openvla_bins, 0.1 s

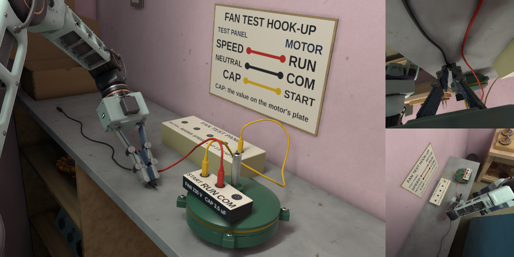R -97 97 814, 40 89 -24, 79 -20 57, 11. Base. Camera 429, 5 -93 -38

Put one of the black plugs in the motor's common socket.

130 120 122 137 131 133 0 128 128 128
